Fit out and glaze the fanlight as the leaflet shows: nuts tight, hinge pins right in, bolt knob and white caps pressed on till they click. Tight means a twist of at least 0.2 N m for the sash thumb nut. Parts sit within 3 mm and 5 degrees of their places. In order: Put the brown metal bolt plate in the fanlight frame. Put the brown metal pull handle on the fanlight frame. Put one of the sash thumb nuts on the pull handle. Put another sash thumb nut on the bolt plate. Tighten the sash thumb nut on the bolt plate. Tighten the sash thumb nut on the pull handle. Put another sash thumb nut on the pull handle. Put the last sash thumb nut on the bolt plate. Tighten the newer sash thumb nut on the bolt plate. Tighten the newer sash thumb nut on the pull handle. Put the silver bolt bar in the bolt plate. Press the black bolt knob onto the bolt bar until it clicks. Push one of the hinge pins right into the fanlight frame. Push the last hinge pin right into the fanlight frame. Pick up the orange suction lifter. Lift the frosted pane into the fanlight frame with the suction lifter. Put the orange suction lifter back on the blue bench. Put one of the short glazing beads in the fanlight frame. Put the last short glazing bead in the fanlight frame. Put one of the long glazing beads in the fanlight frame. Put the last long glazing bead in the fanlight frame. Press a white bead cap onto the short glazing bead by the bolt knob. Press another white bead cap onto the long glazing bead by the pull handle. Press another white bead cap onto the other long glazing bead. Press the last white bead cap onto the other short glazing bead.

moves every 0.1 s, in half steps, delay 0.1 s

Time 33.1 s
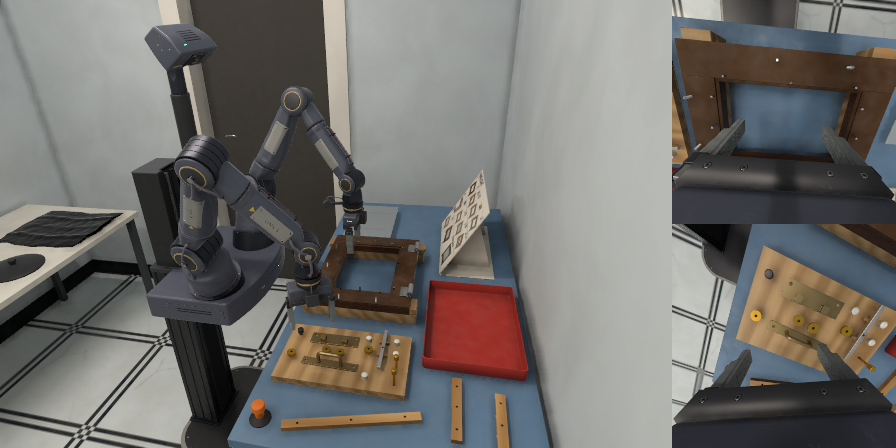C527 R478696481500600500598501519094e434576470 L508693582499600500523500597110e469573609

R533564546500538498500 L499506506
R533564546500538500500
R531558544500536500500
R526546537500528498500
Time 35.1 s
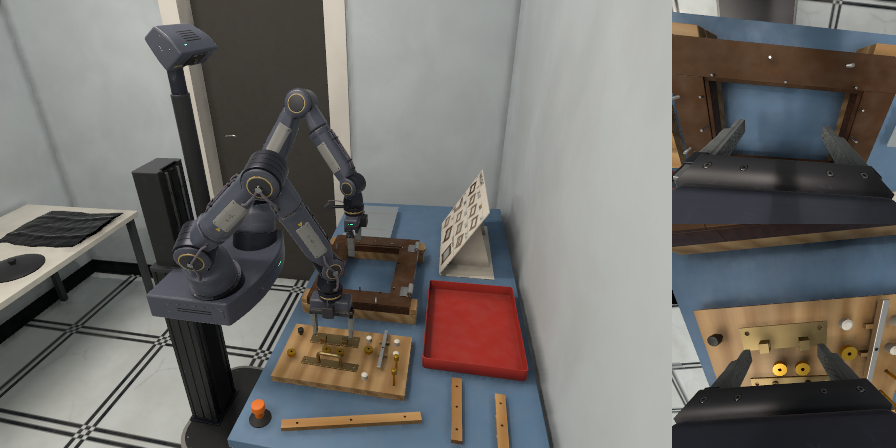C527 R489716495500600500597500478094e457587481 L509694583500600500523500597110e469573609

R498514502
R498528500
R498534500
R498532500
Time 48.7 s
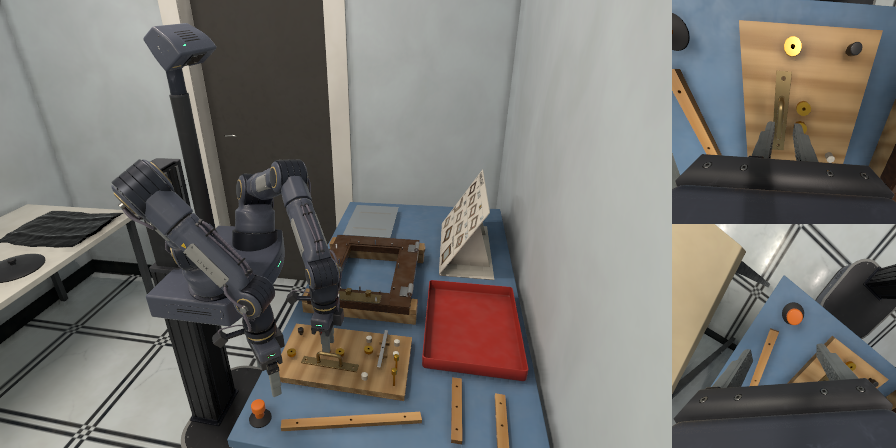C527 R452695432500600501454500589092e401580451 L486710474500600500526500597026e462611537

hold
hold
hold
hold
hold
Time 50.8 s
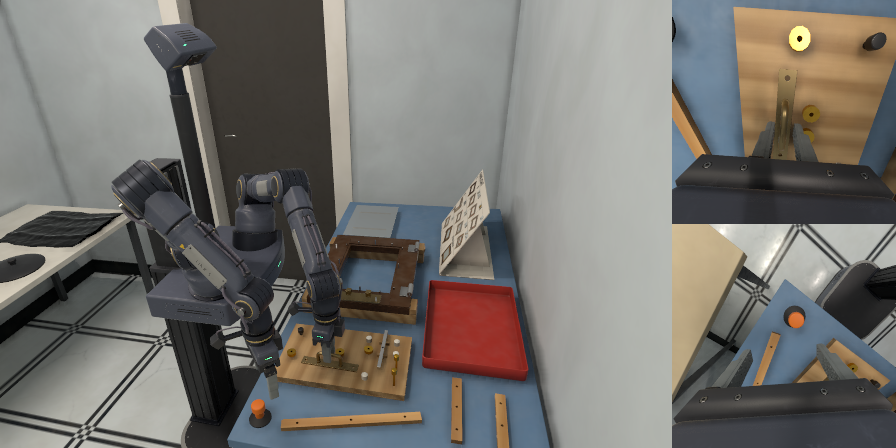C527 R452695432500600500454500589092e401580451 L486718474500600500526500597026e463615535

hold
hold
hold
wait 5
L498474502
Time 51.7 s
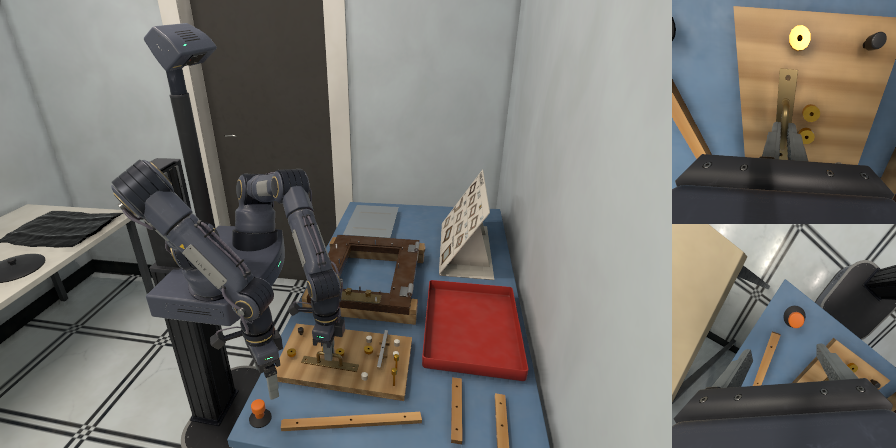C527 R452695432500600500454500589092e401580451 L486718474500600500526500597009e463615535

L497446504
L498414512
L498406528500502500500
L498424548500514500500
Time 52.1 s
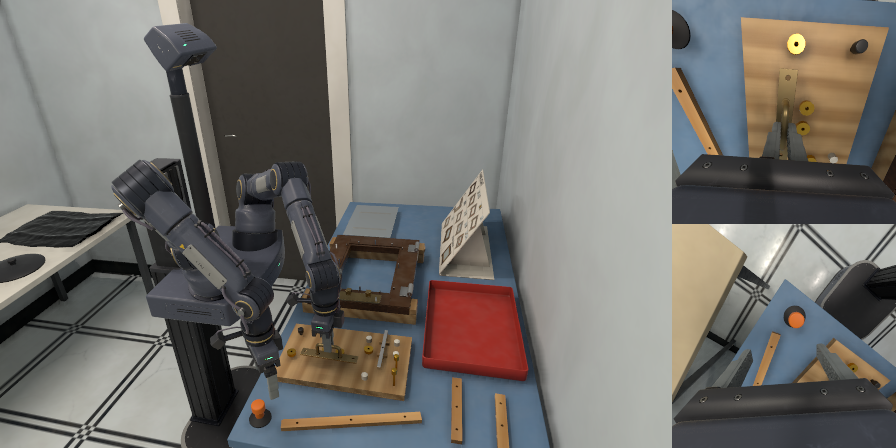C527 R452695432500600500454500589092e401579451 L486706476500600500526500596009e462604540

L499452567500526500500
L501476583502534500500
L499486593502536500500
L500494601500538500500
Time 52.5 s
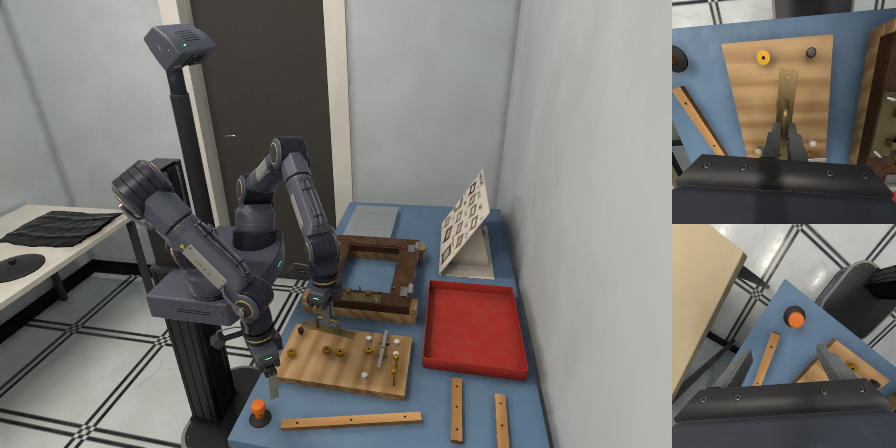C527 R452695432500600500454499589092e401580451 L486697490500600500545500589009e464591552

L501496608500538500500
L501496608502538500500
L499496607502538500500
L499498607500538500500e520472576
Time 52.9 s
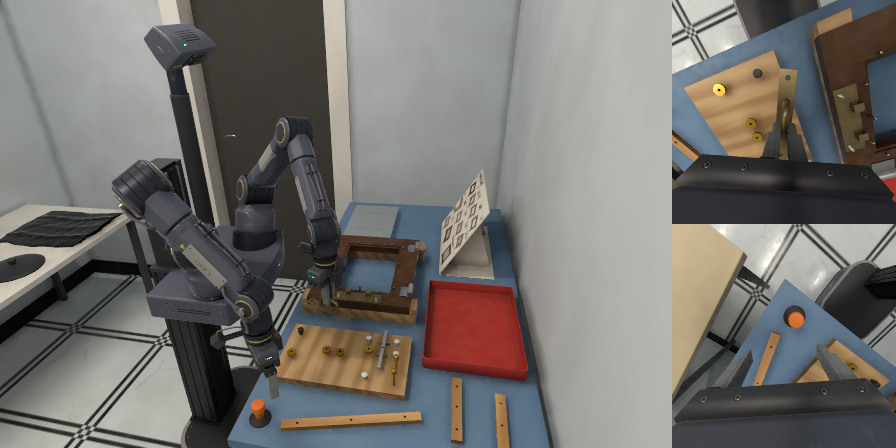C527 R452695432500600500454499589092e401580451 L487696513500600500568500573009e468582568

L499498607500538500500
L499498605502536500500
L499498609502538500500
L501498608502538500500
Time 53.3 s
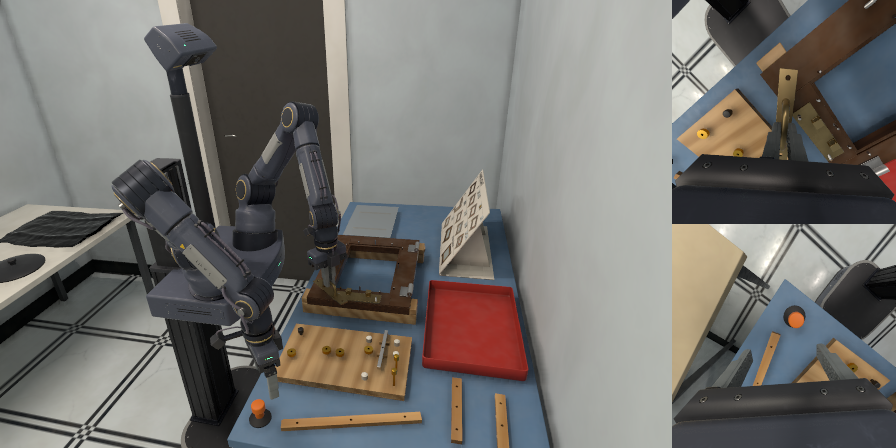C527 R452695432500600500454500589092e401580451 L487696535500600500586500552009e470577584

L501496609500538500500
L501496609500538500500
L499498605502538500500
L499498605502538500500
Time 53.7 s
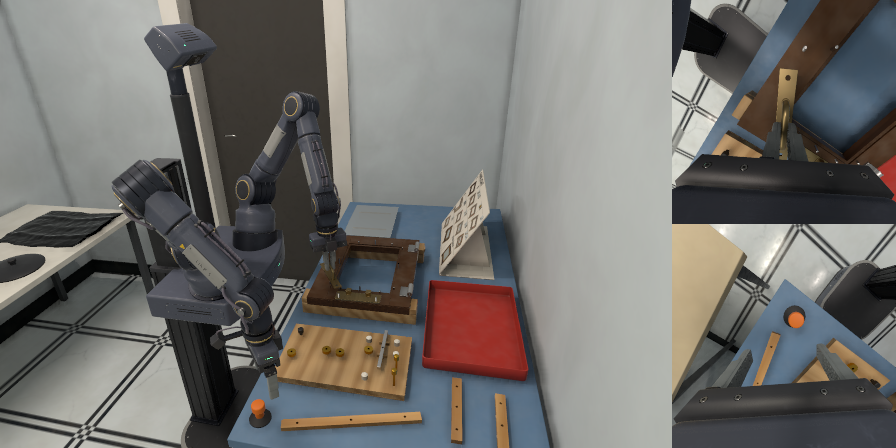C527 R452695432500600500454499589092e401580451 L487696558500600500597500525009e469573602

L501498606500538500500
L501498608500538500500
L500498601502538500500
L499500591502538500500
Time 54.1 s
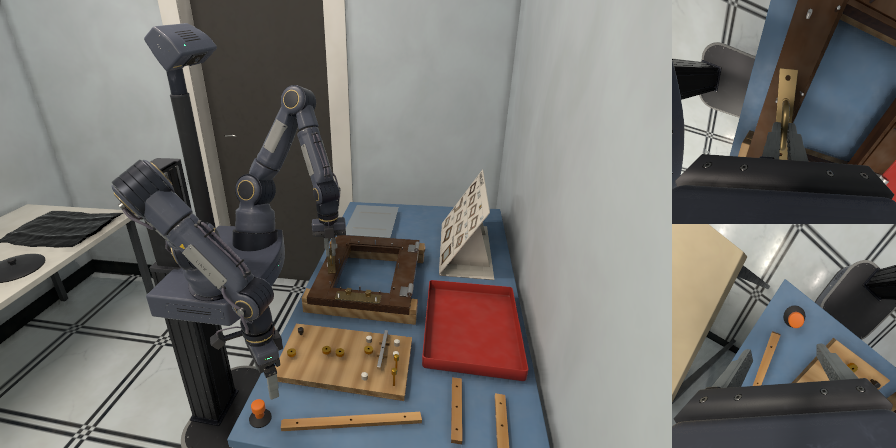C527 R452695432500600500454500589092e401580451 L487696580500600500600500497009e465572618

L500502575500534500500
L499504559500522500500
L499506546
L498506526
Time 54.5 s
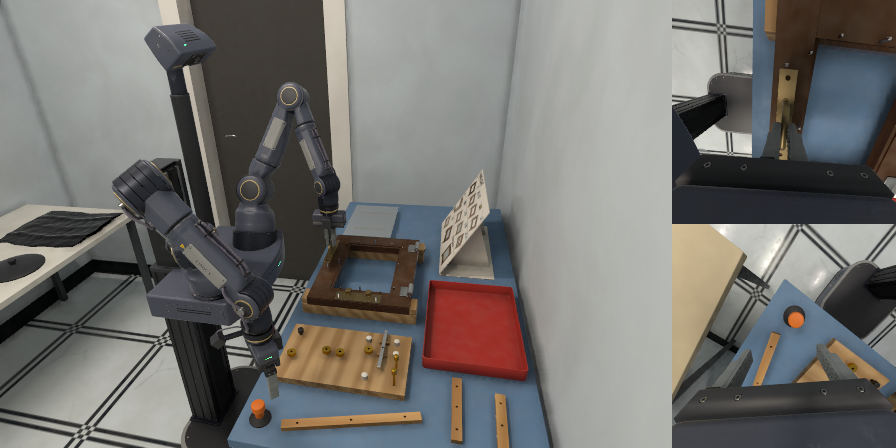C527 R452695432500600500454500589092e401580451 L487697595500600500597500477009e461572626

L498502510
hold
hold
hold
hold
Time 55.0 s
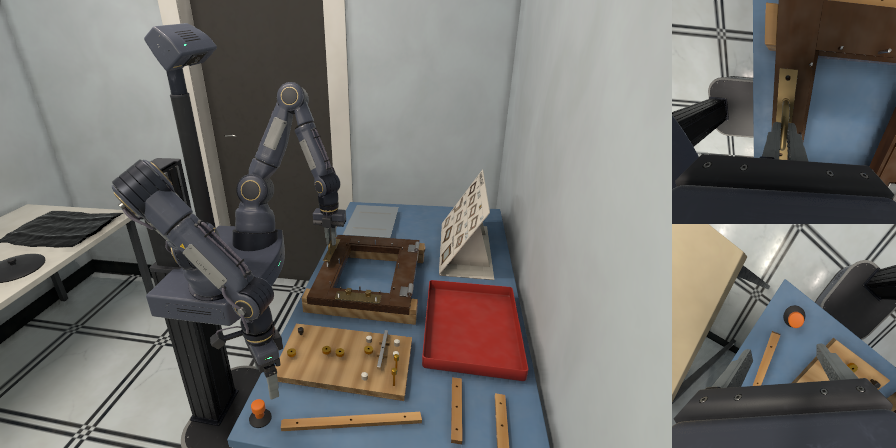C527 R452695432500600500454500589092e401580451 L487698597500600500597500477009e461572626

hold
hold
hold
L498498500
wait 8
L498500502
L497506504
L497508504
L499510504
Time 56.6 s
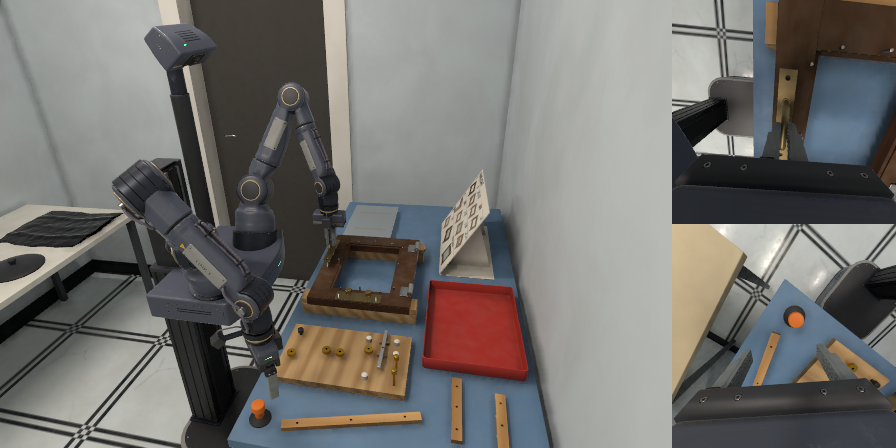C527 R452695432500600500454500589092e401580451 L487699597500600500597500477009e462572626

L500510502
L498508502
L498508500
L498510502
